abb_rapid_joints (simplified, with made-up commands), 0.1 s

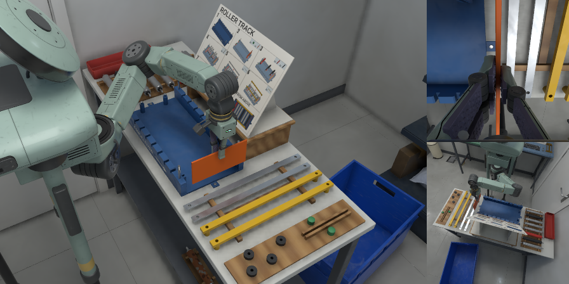R joints -48 106 66 123 64 100 99, 567 -111 162, 1 0 -100, 0 -100 0, 5. Torso joints 617. Base. Camera 63 -889 1076, 38 62 -68, 86 -51 1
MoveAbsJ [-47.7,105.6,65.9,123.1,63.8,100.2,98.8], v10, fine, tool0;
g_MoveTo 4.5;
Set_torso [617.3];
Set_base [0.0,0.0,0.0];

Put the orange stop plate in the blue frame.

MoveAbsJ [-55.5,105.7,65.4,125.5,62.8,99.7,103.9], v400, fine, tool0;
g_MoveTo 0.0;
Set_torso [618.2];
Set_base [-0.1,0.0,0.0];
